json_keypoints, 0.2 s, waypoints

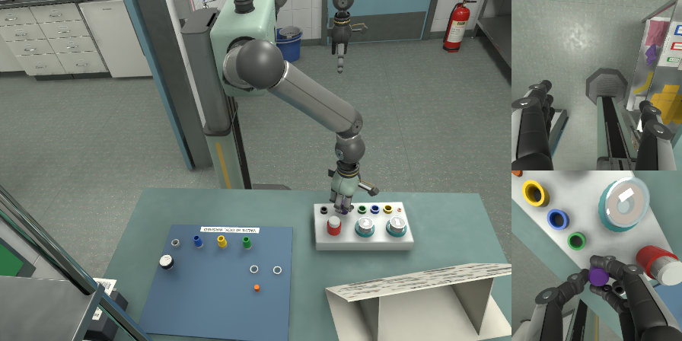R 389 -467 87, 1 2 -100, -50 -87 -2, 23, tips 0 -18 144, 23 0 144, 0 23 147, -23 -6 142. L 381 156 235, 0 0 -100, 0 -100 0, 126, tips 0 76 145, 23 -74 147, 0 -74 147, -23 -74 147. Base. Camera 312 -1157 945, -19 68 -71, 98 14 -12
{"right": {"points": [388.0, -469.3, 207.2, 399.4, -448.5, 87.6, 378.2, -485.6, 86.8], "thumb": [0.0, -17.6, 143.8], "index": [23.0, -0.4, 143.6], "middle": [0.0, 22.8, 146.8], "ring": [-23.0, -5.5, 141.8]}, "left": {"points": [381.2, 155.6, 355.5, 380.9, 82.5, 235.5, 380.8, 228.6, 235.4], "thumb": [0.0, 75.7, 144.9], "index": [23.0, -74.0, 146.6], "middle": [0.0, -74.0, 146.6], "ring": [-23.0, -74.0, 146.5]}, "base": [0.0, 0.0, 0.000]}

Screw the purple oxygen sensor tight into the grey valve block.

{"right": {"points": [387.7, -471.4, 208.2, 399.6, -462.3, 88.3, 376.1, -478.1, 88.1], "thumb": [0.0, 0.4, 135.7], "index": [23.0, 0.0, 143.8], "middle": [0.0, 6.5, 141.7], "ring": [-23.0, -5.1, 141.6]}, "left": {"points": [380.7, 155.2, 355.6, 380.6, 82.2, 235.7, 380.4, 228.3, 235.6]}, "base": [0.1, -0.1, 0.000]}
